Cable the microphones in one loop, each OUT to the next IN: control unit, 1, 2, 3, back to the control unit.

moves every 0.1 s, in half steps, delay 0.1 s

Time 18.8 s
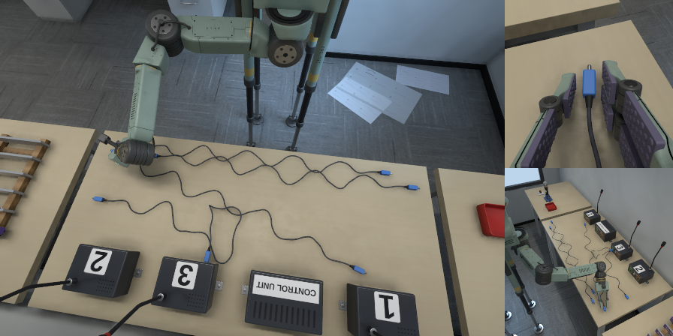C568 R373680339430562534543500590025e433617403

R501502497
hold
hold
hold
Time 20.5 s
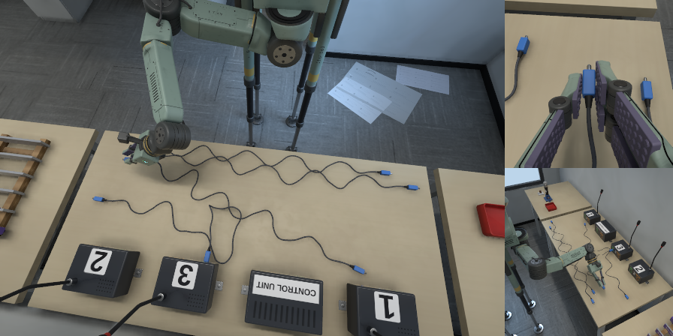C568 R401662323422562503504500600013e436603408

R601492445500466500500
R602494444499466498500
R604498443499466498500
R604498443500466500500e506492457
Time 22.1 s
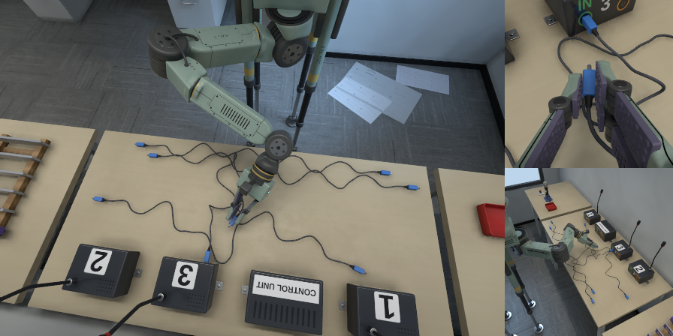C568 R487666277454562437419500559013e445604369

R583522455499466498500
R576522455499464498500e516514470
R562520457500464500500
R551518457500464500500
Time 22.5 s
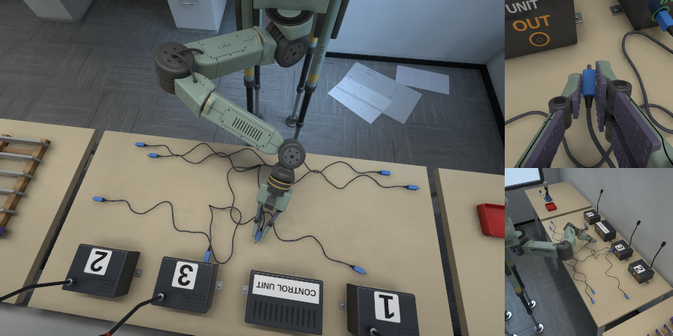C568 R504671267470562428407500538013e449608360

R538514457499466498500
R526510460499468498500
R510508466500478500500
R501506473
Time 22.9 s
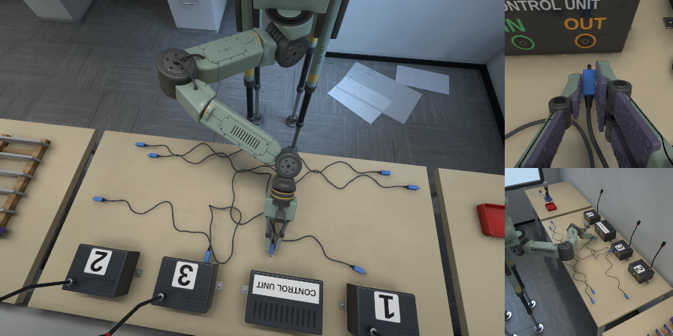C568 R511674259487562423401500516013e449610358

hold
R498500494
hold
hold
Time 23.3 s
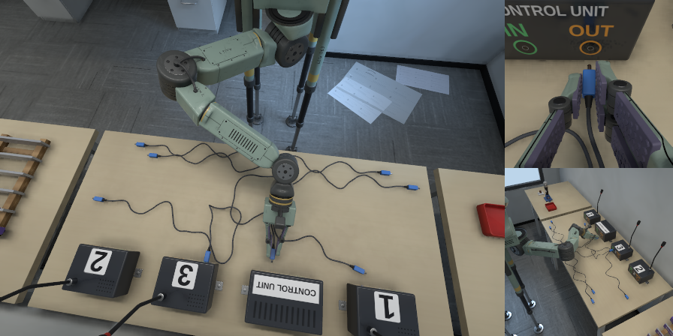C568 R511674256489563423401500514013e449611357

hold
hold
R498500501
hold
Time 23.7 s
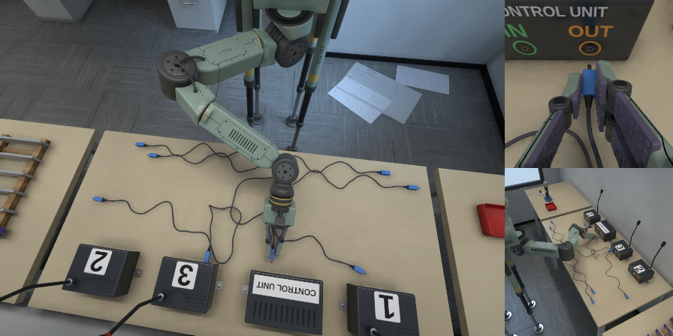C568 R511674256489563423401500514013e449611357

R498500501
hold
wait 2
R498500487
R497500475499498498500e508500490
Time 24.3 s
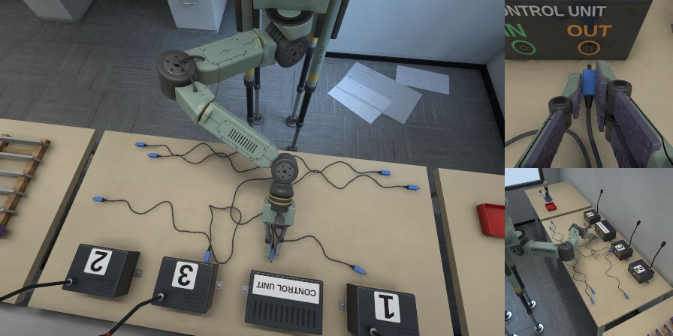C568 R511674256489563423401500514013e449611357

R496500473
R496498481
R497500485
R500500486
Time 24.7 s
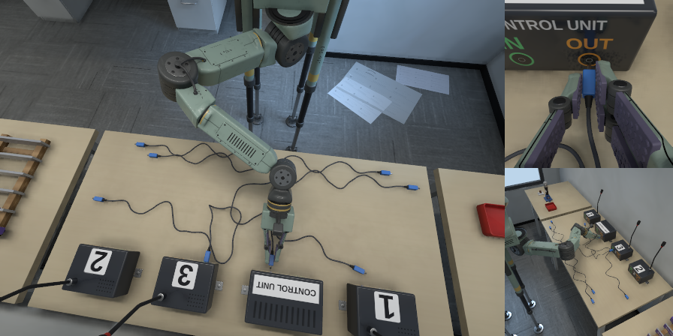C568 R510674252490562422401500513013e450611356

R500500486
R498500487
R497502485
R496502481
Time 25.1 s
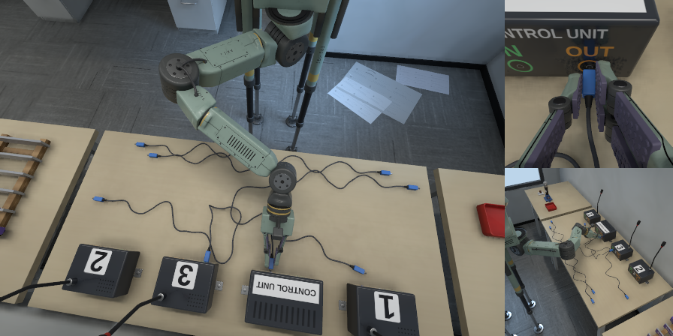C568 R510674249490563423401500513013e451612355

R496502476496500501500
R495504475
R494504477
hold
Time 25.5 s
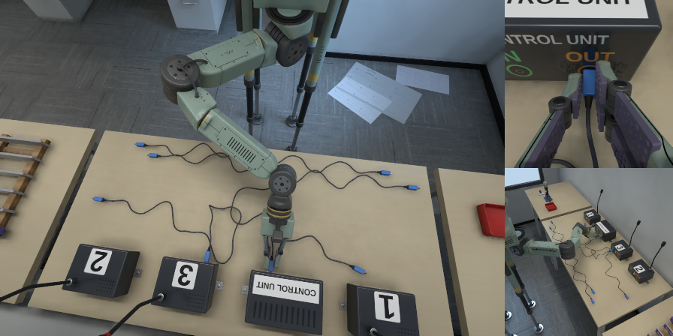C568 R509674248490563423401500513013e452612354

hold
R497502492
R501500502498500501500
R499500503
hold
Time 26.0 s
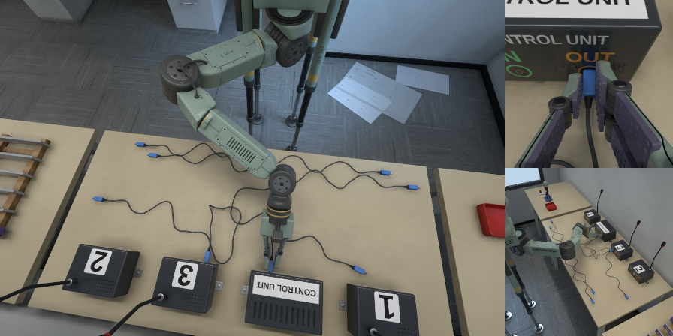C568 R509674248490562423401500513013e451612354

R499500503
hold
R499500503500500500513
hold
hold
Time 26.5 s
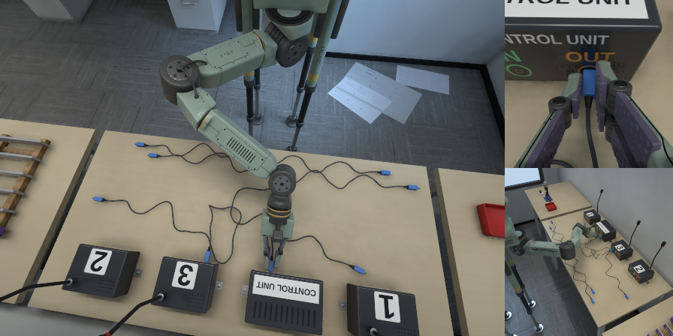C568 R509674248490562422401500513015e451612354

R500500500
R501496502e503488501
R503480508
R506462515502498499500
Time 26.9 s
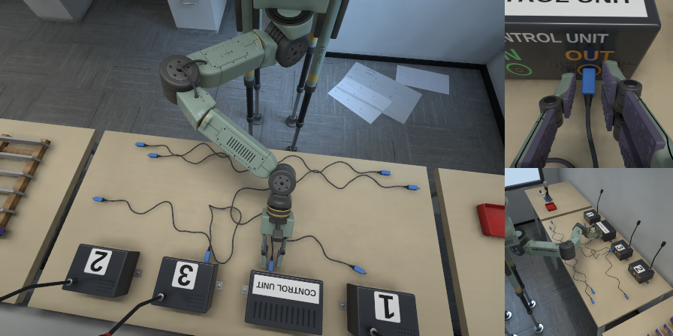C568 R509674248490562422401500513026e451612354

R513454525502486499500
R522460531504470499500
R531474534504462499500
R541486535504460499500e487466538
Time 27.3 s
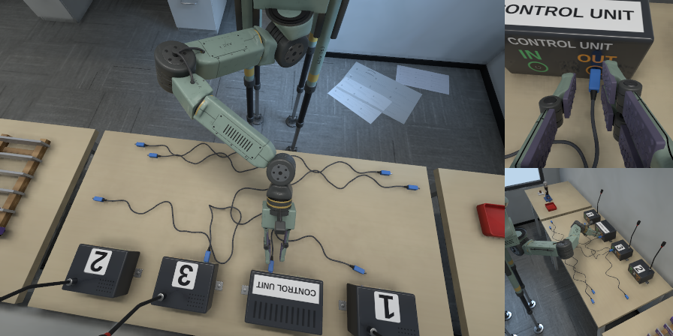C568 R512666253498563423400500503026e449605360

R549496532504460499500e492486523
R553500527503460501500e487508516
R554502518502462499500e494518502
R557502509502460499500e504498495
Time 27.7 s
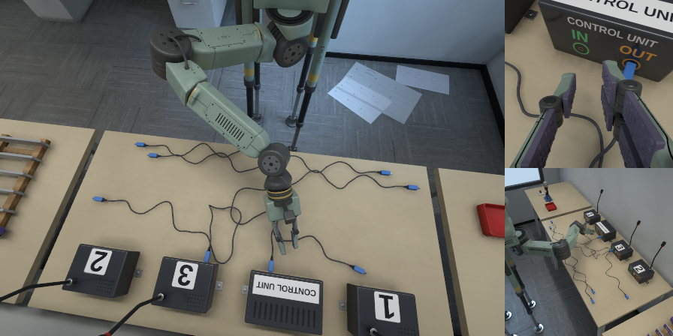C568 R521664260519565427403500475026e447602365

R559500501500460500500e514484485
R558502496499460498500e511506478
R556504490499462498500e505532472
R556506483496460498500e508544465
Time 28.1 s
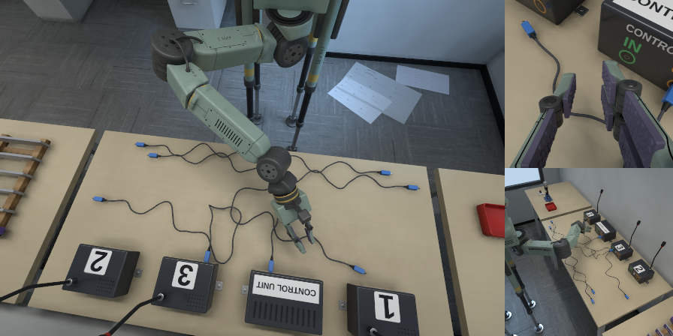C568 R533665260539566435414501449026e448602363

R553510478496460498500e511556460
R549514473495460496500
R547516470495460496500
R542518469494460495500
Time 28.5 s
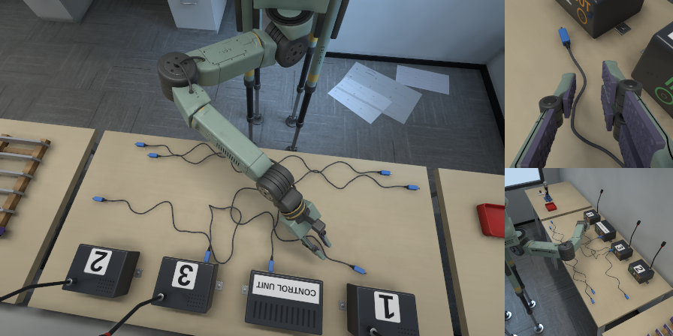C568 R544667256557563447431501427026e450614355

R538518471494460495500
R532516476494462495500
R519510485495476496500
hold
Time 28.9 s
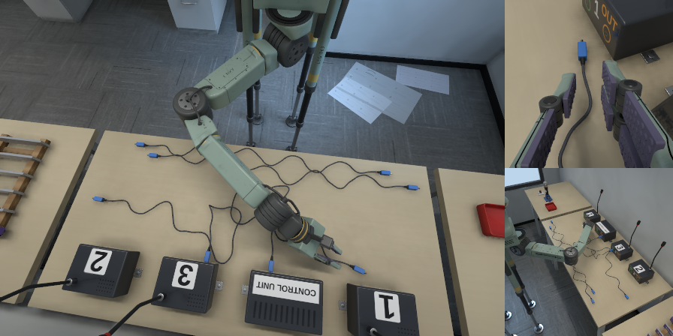C568 R552670250572559463454500411026e456634346

hold
hold
R526504492
R553508482
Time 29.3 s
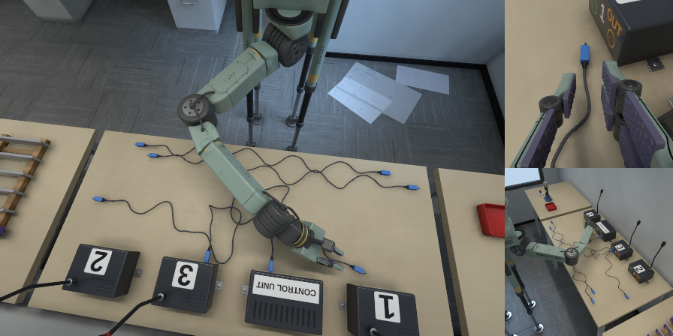C568 R553670249574558465457500410026e457637345

R567514478
R560518478
R549524483500502500500
R537528487
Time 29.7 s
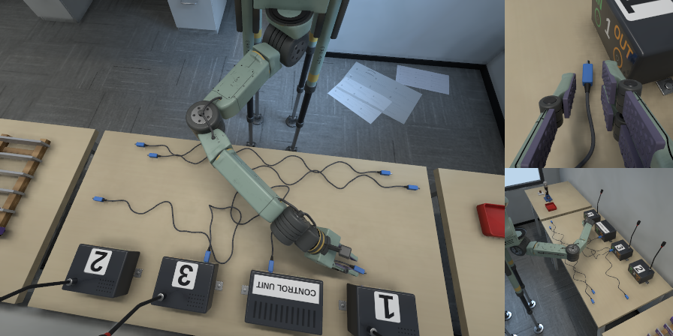C568 R565673245574558465458500409026e465637338

R523530491
R513526494
R505518497
R503510498
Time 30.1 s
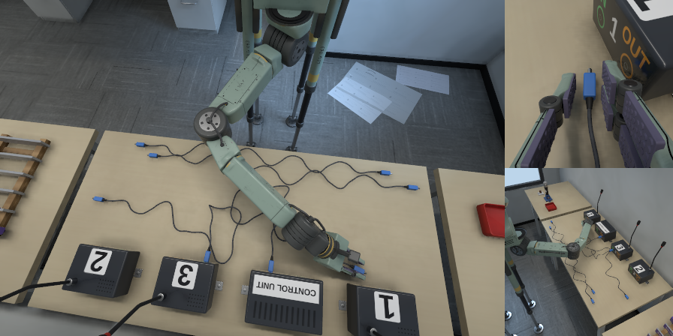C568 R570679243573558465457500410026e469639335

hold
R500502500
R500502500500500500474
hold
